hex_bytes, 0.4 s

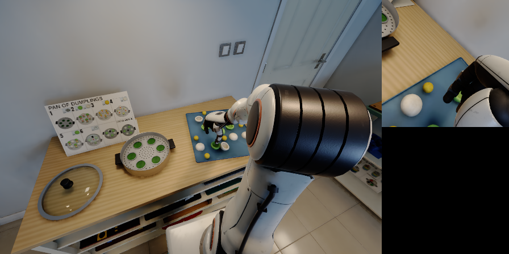R 117 623 567, 0 100 1, -52 -1 85, 41, tips 22 24 177, 21 110 178, 9 62 106, -14 57 93, -30 55 85. Base. Camera 748, 0 70 72, 100 0 0

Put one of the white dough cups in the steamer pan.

4D56819DE7F0808955A5F7F97F4800800800800800800800800800800800800800800800800
